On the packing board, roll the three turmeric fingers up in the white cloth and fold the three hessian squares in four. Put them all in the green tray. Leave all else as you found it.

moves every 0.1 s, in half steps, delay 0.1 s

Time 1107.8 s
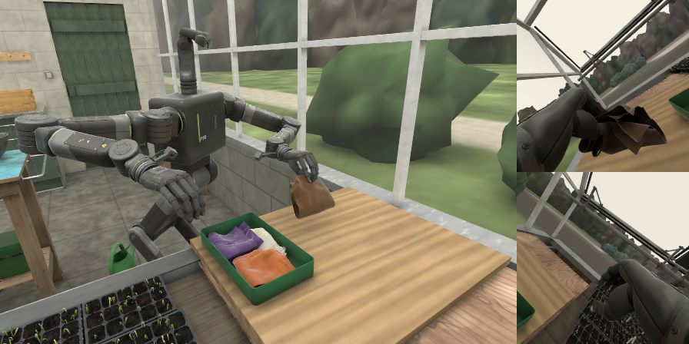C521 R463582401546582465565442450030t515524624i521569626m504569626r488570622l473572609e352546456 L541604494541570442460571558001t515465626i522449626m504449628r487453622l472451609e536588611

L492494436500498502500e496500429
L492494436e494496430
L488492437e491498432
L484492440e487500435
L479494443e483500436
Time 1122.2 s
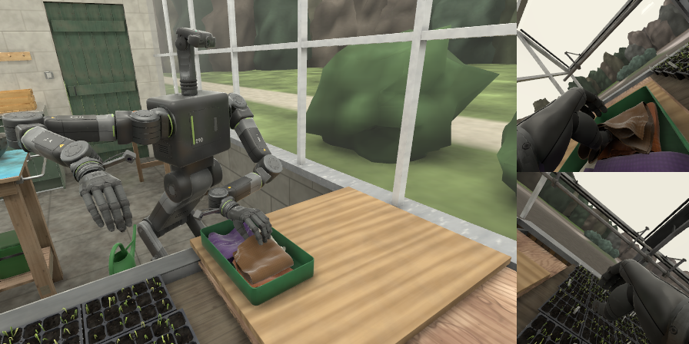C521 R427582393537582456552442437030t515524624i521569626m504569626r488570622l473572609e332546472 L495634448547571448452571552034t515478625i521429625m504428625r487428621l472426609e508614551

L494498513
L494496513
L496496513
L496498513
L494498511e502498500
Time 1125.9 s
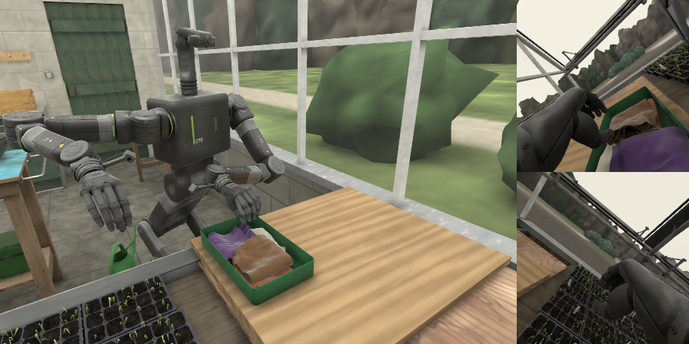C521 R427582393537582456552442437030t515524624i521569626m504569626r488570622l473572609e332546472 L487624466540577450452564560034t515478625i521429625m504428625r487428621l472426609e511619561

L510500488509502506500
L513498481514504511500e504484481
L514500477519504515500e513472471
L515500475521504516500e520462466
L516500477521502516500e522458465
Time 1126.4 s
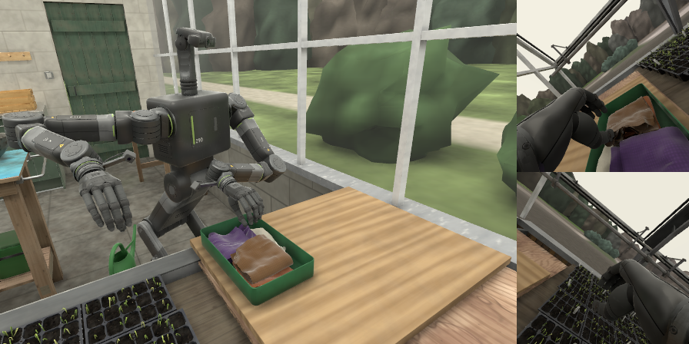C521 R427582393537582456552442437030t515524624i521569626m504569626r488570622l473572609e332546472 L490624461532586459448552568034t515478625i521429625m504428625r487428621l472426609e514613555

L516500477521504516500e522456465
L516504477521504516500e520456468
L515508475521504516500e516456468
L517512472521504516500e515456471
L519520470521504516500e511456471
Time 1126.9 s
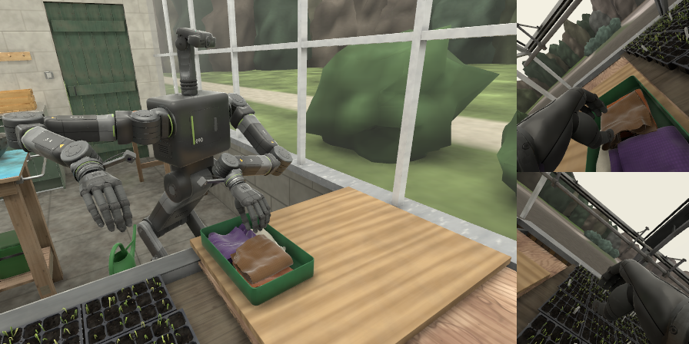C521 R428582393537582456552442437030t515524624i521569626m504569626r488570622l473572609e332546472 L493626455517596477444528578034t515478625i521429625m504428625r487428621l472426609e520601547

L517524472519504515500e507458474
L512518479514504511500e504468479
L510510488510502508500e501478485
L505504495e500488492
hold
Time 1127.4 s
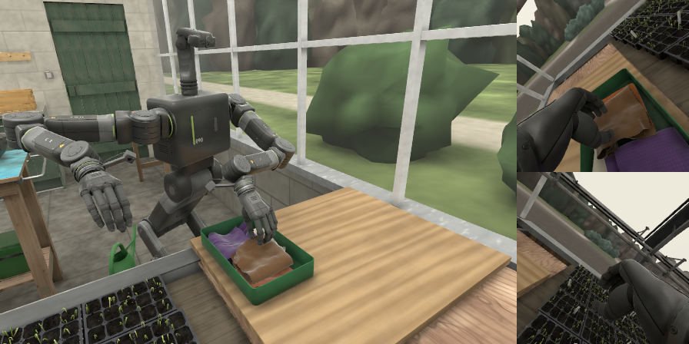C521 R428582393537582456552442437030t515524624i521569626m504569626r488570622l473572609e332546472 L496631450506599491445510583034t515478625i521429625m504428625r487428621l472426609e521593543

hold
L502498502
L502500502
L502504502
L502508502e501490496
L502510502e505484495
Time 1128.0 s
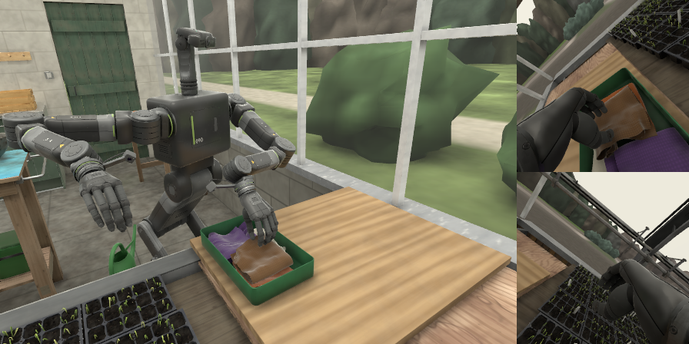C521 R428582393537582456552442437030t515524624i521569626m504569626r488570622l473572609e332546472 L496632450506599491445511583034t515478625i521429625m504428625r487428621l472426609e521593543

L502508502e503488493
L500510502502500500500
L502508502
L502508502
L502510502
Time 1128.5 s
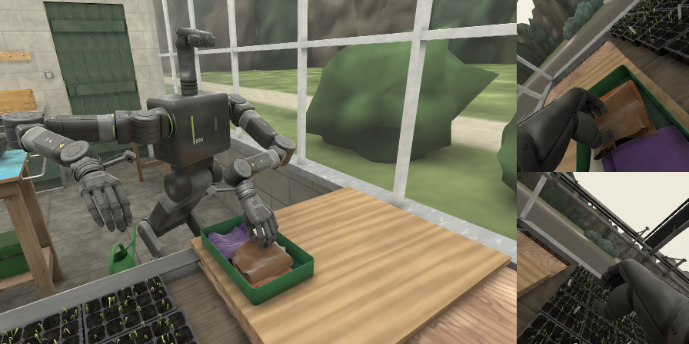C521 R428582393537582456552442437030t515524624i521569626m504569626r488570622l473572609e332546472 L496635450506599492445510583034t515478625i521429625m504428625r487428621l472426609e522592542

L500510502
L500510502
L500510502
L502508502
L502508500
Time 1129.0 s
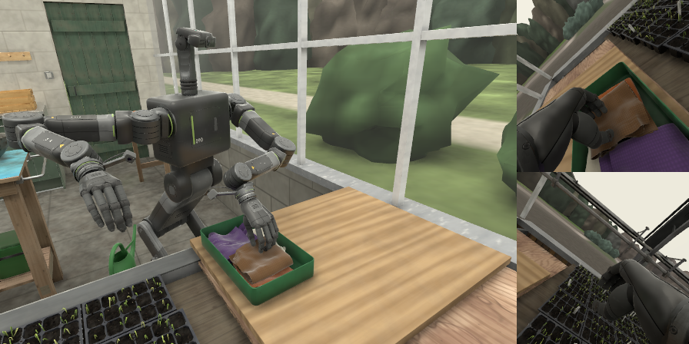C521 R428582393537582456552442437030t515524624i521569626m504569626r488570622l473572609e332546472 L496638450506599492445510583034t515478625i521429625m504428625r487428621l472426609e521594543

L502508500
L500508502
L500510502
L502510502
L502510502
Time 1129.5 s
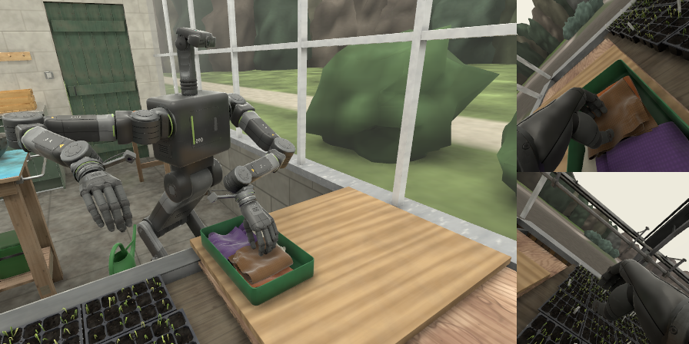C521 R428582393537582456552442437030t515524624i521569626m504569626r488570622l473572609e332546472 L496641450506599492445510583034t515478625i521429625m504428625r487428621l472426609e521595543

L502510502
L500508502
L500504502
hold
hold
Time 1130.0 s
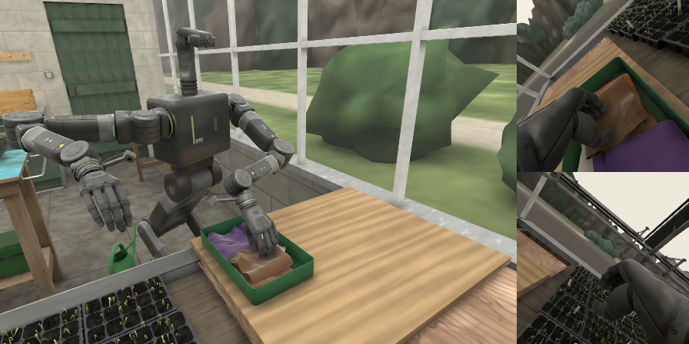C521 R428582393537582456552442437030t515524624i521569626m504569626r488570622l473572609e332546472 L496643450506599492445510583034t515478625i521429625m504428625r487428621l472426609e520596543

L502494502
L502486502
L502478500
L500474500
L500472502e505484493
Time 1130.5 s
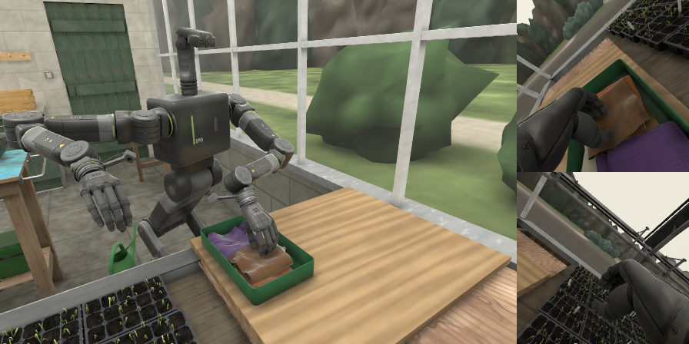C521 R428582393537582456552442437030t515524624i521569626m504569626r488570622l473572609e332546472 L496639450506599492445510583034t515478625i521429625m504428625r487428621l472426609e521594543

L500472502e507482493
L502472502e507480493
L500472502e509476492
L504472499e508472490
L507476497t500497500i500502500m500503500r500502500l500503500e506472491
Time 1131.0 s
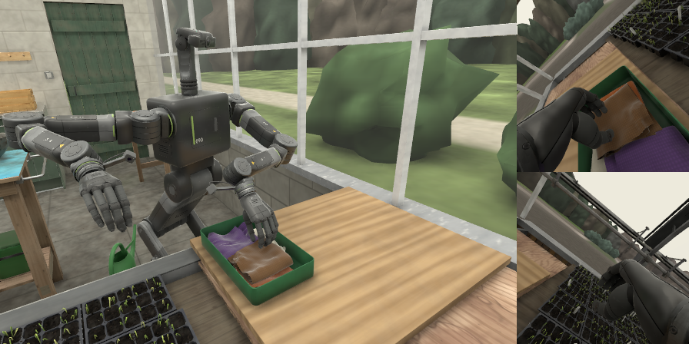C521 R428582393537582456552442437030t515524624i521569626m504569626r488570622l473572609e332546472 L496632450506599492445510583034t515478625i521429625m504428625r487428621l472426609e524588541

L520480486t500497499i500501500m500501500r500504500l500504500e502478491
L534486477498500500500t500492499i500503500m500502500e500484492
L541492472t499500500i500500501m501500500e498488492
L545496469t500496500i500502500m500502500e496488491
L545498469t500501500m500502500e496486489
